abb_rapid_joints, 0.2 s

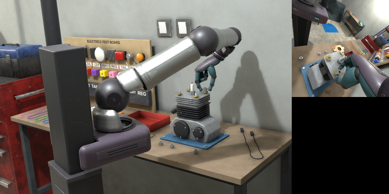R joints 22 65 67 60 -22 96 -108, 558 125 1018, 0 0 -100, -76 66 0, 11, tips 16 28 124, 16 64 125, 7 45 63, -10 42 56, -22 41 52. Torso joints 696. Base. Camera -523 -1169 1451, 50 82 -26, 84 -54 -7
MoveAbsJ [21.9,64.7,66.8,60.0,-21.5,96.4,-107.5], vmax, fine, tool0;
g_MoveTo 11.4;
Set_thumb [16.0,28.3,123.8];
Set_index [15.8,64.5,125.1];
Set_middle [6.8,44.9,62.9];
Set_ring [-10.0,42.5,56.5];
Set_little [-21.9,41.4,51.7];
Set_torso [695.6];
Set_base [0.0,0.0,0.0];

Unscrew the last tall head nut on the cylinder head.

MoveAbsJ [32.9,58.3,66.5,75.3,-15.1,71.7,-84.2], vmax, fine, tool0;
g_MoveTo 15.1;
Set_thumb [15.7,26.3,123.9];
Set_index [14.7,68.0,125.2];
Set_middle [6.8,44.3,69.1];
Set_ring [-10.0,41.5,61.1];
Set_little [-21.4,39.9,55.7];
Set_torso [696.4];
Set_base [-0.1,0.1,0.0];
